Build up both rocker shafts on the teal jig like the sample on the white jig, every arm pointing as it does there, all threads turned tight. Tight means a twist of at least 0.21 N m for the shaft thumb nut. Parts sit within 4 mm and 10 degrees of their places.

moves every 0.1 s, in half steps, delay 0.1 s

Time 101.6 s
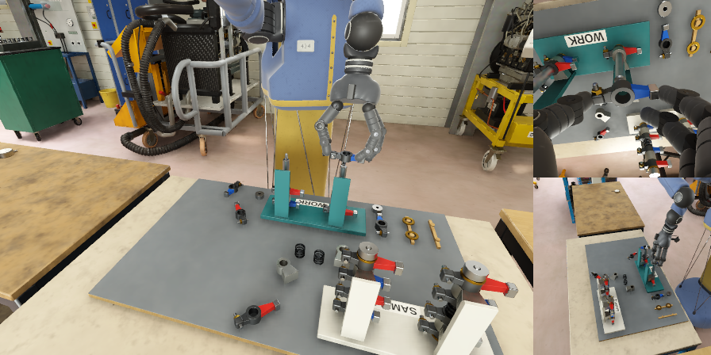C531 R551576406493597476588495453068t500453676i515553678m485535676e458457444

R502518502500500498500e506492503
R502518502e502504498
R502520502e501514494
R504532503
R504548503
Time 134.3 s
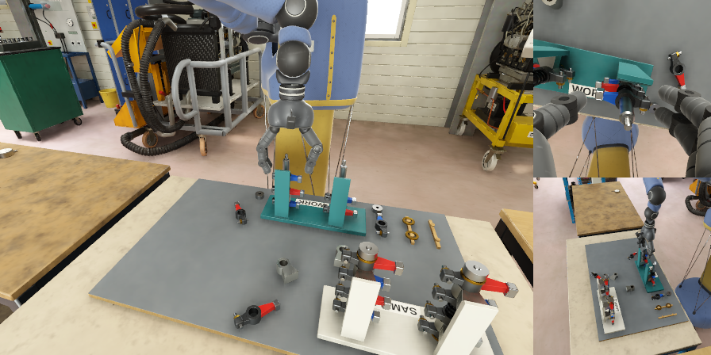C531 R517589415498600497401498513087t500444677i515554678m485554678e427462456

R502474500t500504500i500496500m500496500
R502448500t500511500i500488500m500489500e499472514
R504430503t500512500i500488500m500488500e498462520
R510428502502500500500t500512500i500488500m500488500e501466516
R532436494504500499500t500512500i500488500m500488500e522472500
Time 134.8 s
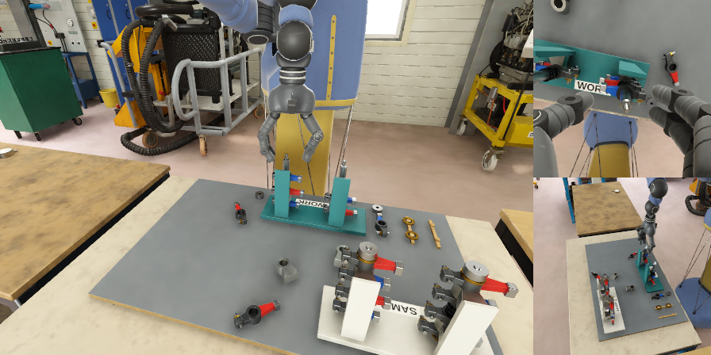C531 R517578415498600497401499513067t500454677i515544678m485544678e426456458

R560452483508500500500t500512500i500488500m500488500
R593468473513498498500t500508500i500493500m500493500
R616480469514498499500t500505499i500496499m500496499
R624492468515498497500t500504500i500497500m500496500e612508446
R624506468515498497500t500504499i500497499m500496499e616516449
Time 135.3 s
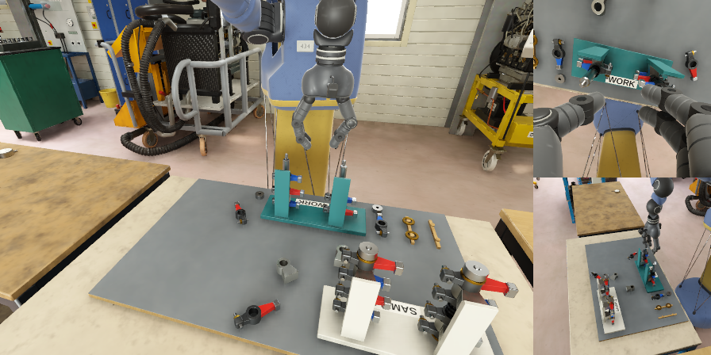C531 R540569409499600508401499512043t500467677i515532678m485533678e444451452

R618518469513498496500t500509498i500493499m500493499
R615534471513498496500t500502500i500499500m500499500
R607552471513500496500t500506499i500496499m500496499
R601572474511500496500t500497501i500500501m500501501
R579592480507500497500i500500501
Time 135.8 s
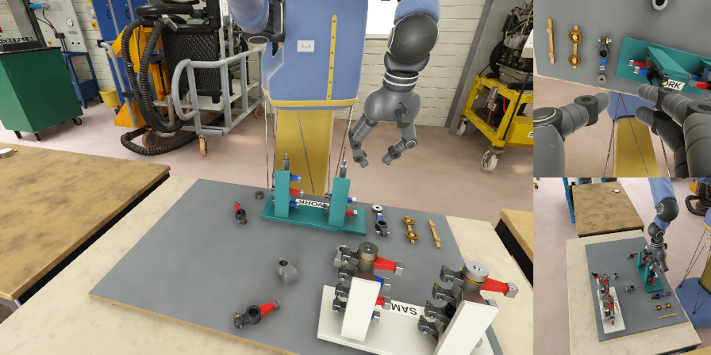C531 R571578401502597522401499511031t500474676i515528677m485527677e477460439

R558608486505498497500t500496501
R530614493502500498500
R511608498
R502586502e508556487
R497558504
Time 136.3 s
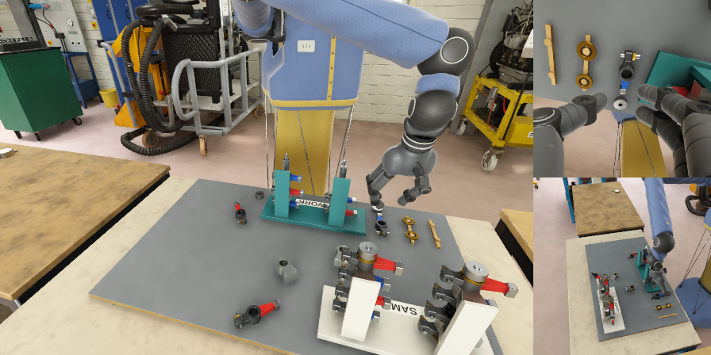C531 R582607398502596527401500510035t500471677i515528678m485529678e494480431

R500526502
hold
hold
hold
hold
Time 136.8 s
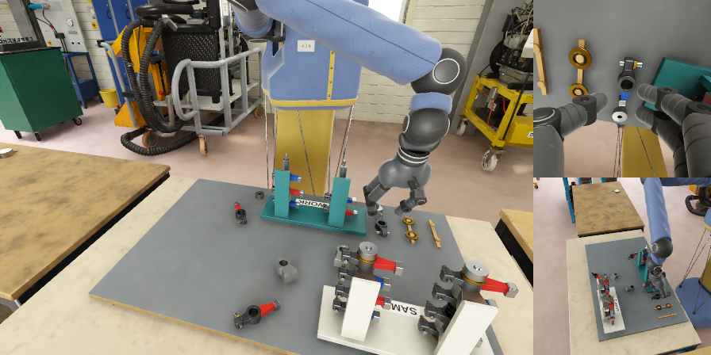C531 R582613398503597526401500510035t500471677i515528678m485529678e494485430

hold
R500498502
hold
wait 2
R499520504
R497542506500502500500
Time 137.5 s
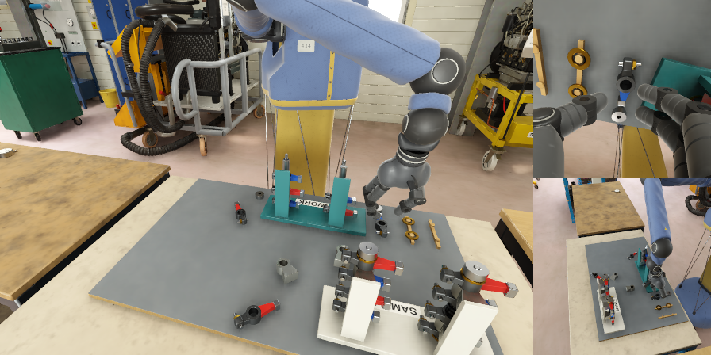C531 R582613398503597526401500510035t500471677i515528678m485529678e494485430

R497546506
R500536502
R502518502
hold
hold
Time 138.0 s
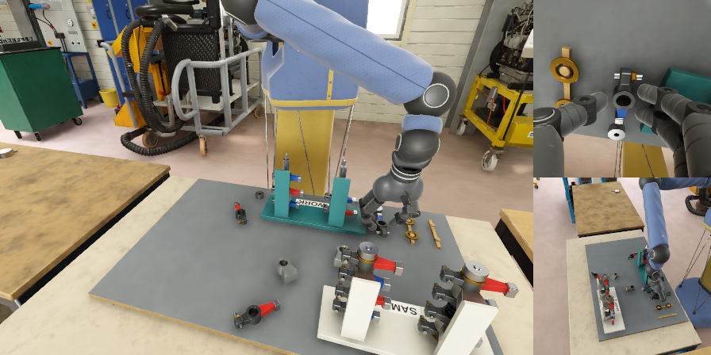C531 R581623398503597526401500511035t500471677i515528678m485529678e494492429

hold
Rt500504500i500495500m500495500
Rt500512500i500487500m500487500
Rt500512500
Rt500502499i500498499m500497499
Rt500504497i500496497m500499498
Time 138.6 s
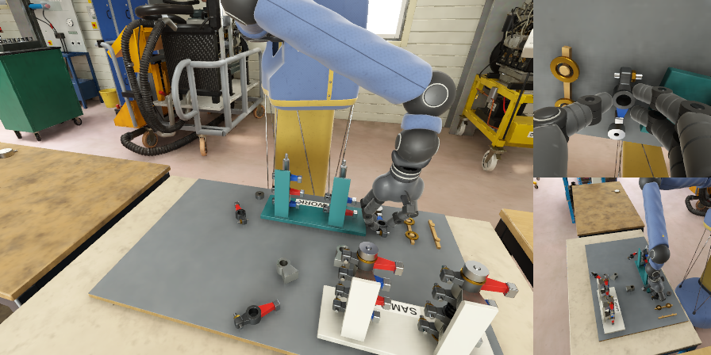C531 R581623398503597526401500511021t500477677i515522679m485520679e494492429

Rt500508496i500492496m500497497
Rt500511496i500491497m500494498
Ri500491497m500494498
Rt500510497i500490497
Rt500508497i500491497m500497499
